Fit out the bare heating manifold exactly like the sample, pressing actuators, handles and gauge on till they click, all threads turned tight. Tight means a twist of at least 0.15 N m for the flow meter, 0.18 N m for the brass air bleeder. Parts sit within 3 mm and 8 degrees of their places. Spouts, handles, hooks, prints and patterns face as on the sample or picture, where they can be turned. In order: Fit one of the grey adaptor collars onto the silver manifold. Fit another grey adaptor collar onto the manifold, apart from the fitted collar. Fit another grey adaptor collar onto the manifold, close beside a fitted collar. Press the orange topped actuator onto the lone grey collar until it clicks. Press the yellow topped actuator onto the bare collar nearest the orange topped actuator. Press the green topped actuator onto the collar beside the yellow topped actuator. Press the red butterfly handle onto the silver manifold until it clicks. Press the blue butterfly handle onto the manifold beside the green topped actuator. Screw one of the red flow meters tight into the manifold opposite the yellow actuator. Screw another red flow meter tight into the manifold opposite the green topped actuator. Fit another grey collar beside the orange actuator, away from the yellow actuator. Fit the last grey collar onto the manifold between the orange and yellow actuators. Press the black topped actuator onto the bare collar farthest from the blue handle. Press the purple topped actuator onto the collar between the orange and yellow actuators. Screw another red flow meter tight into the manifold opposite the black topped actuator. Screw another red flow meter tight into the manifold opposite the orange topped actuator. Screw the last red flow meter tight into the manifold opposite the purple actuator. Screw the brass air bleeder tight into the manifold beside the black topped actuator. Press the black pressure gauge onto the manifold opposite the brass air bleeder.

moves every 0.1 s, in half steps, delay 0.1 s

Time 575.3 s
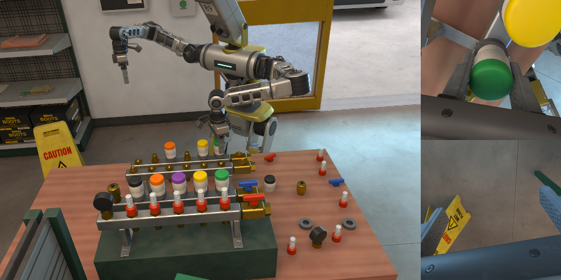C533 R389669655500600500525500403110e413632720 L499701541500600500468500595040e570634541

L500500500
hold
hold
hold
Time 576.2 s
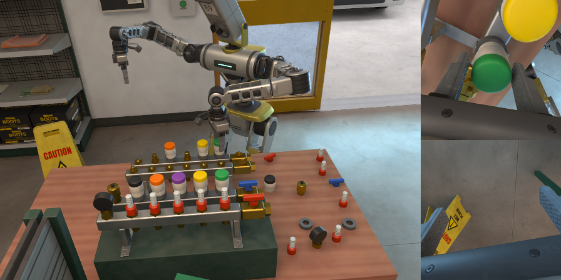C533 R389669655500600500525500403110e413632720 L499695541500600500469500595050e571631542

L519446506502496496500
L538474512501496494500
L567502518503494492500
L591524524505490487500
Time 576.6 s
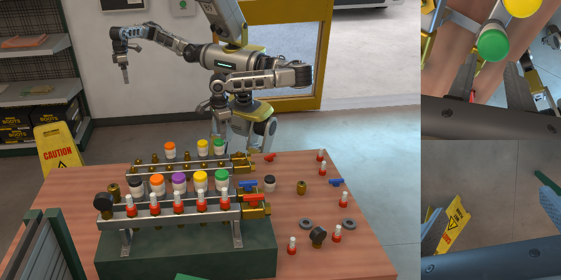C533 R389670655500600500525500403110e413632720 L505686543503600501466500594033e577628544

L604536526506488485500
L604540528506488485500
L602542528506488485500
L600546529506488485500
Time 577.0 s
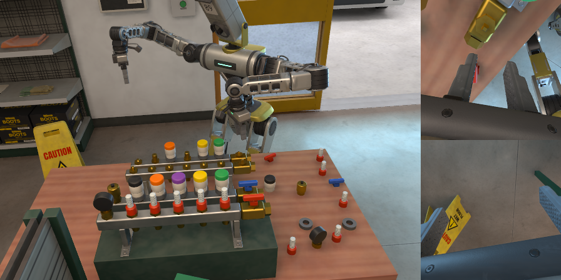C533 R389669655500600500525500403110e413632720 L527694549513599506458500591033e594635548

L596552529508488485500e566532529
L590560526508490485500e560532529
L573564520507490487500
L554566516505492489500
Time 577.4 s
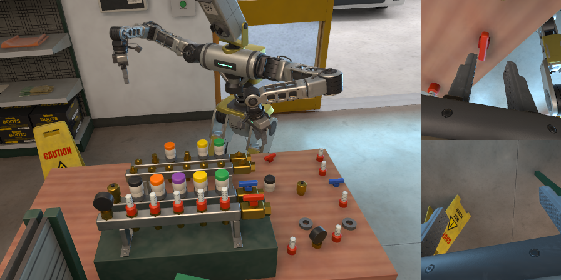C533 R389669655500600500525500403110e413632720 L547706555522597513451500587033e607642554

L531554510503494494500
L515538504502496496500
L504520500
hold
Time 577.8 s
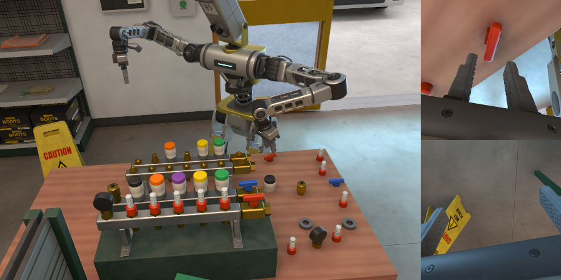C533 R389669655500600500525500403110e413632720 L553716557526595516447500585033e608645555

hold
hold
L498512500
L498526500
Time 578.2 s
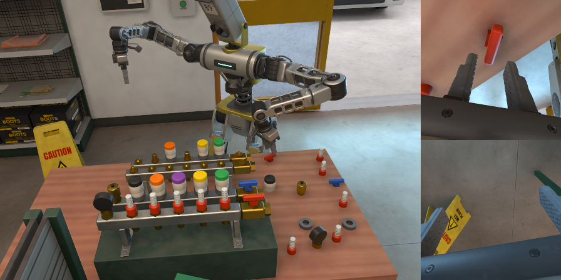C533 R389669655500600500525500403110e413632720 L553717557526595516447500585033e608645555

L500534500502498500500
L500532498
L500520500
L500510500500500500467
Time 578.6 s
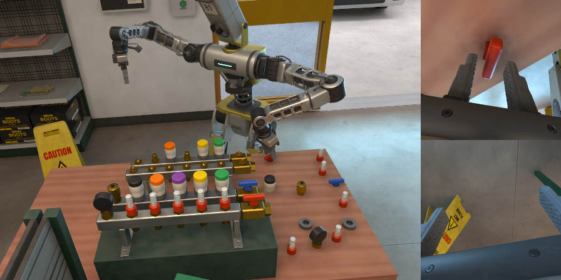C533 R389669655500600500525500403110e413632720 L553723557526595517446499584033e606647553

hold
L500504500
L500502500
hold
hold
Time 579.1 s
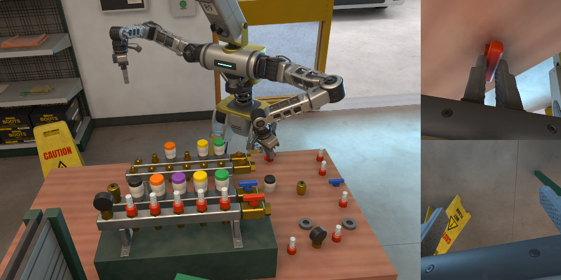C533 R389669655500600500525500403110e413632720 L553724557526595517446500584012e606647553

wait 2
L500484500500502500500
L500460498500506500500
L495430493498512500500
L488412485500516500500
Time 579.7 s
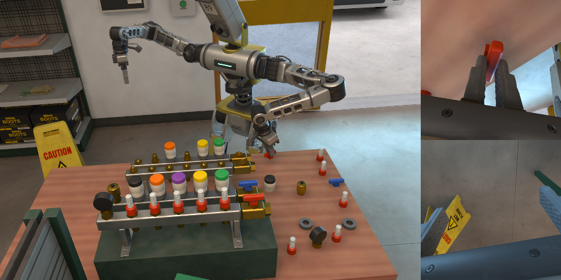C533 R389669655500600500525500403110e413632720 L553716556527595515450500587012e607645554

L479406472500520500500
L467410460500522500500
L456420447502522498500
L448434436502522498500
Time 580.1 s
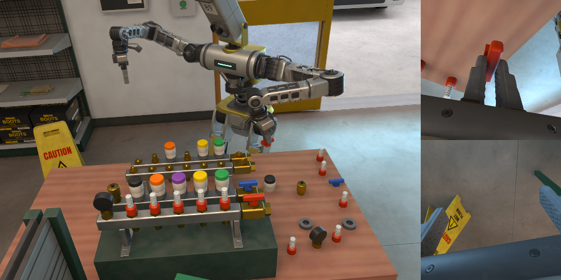C533 R389669655500600500525500403110e413632720 L546696548529595511464500593012e601639551

L441452426500524500500
L437466423498524500500
L434476419498522500500e423476477
L434482419498522500500e421478481
